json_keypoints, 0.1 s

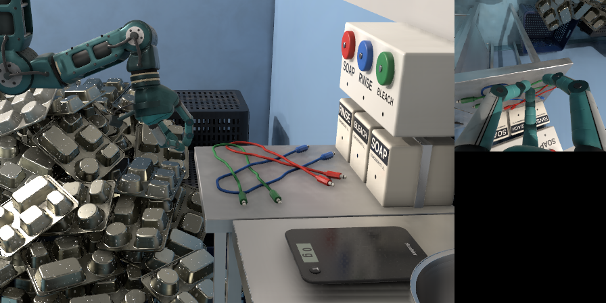R 399 -27 971, 48 26 -84, 39 79 47, 17, tips 0 -8 153, 29 17 152, -8 5 153. Base. Camera 322 -1272 1414, 13 93 -35, 99 -13 2
{"arm": {"points": [341.2, -57.9, 1071.1, 391.3, -41.3, 961.8, 406.0, -11.8, 979.3], "thumb": [0.0, -8.5, 152.6], "index": [28.7, 16.6, 152.5], "middle": [-8.1, 4.7, 153.0]}, "base": [0.0, 0.0, 0.000]}

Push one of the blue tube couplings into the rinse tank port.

{"arm": {"points": [347.6, -57.8, 1069.0, 397.2, -41.0, 959.5, 411.7, -12.1, 976.6], "thumb": [0.0, -8.2, 152.5], "index": [28.4, 16.3, 152.4], "middle": [-7.4, 4.2, 152.7]}, "base": [41.8, 0.0, 0.001]}
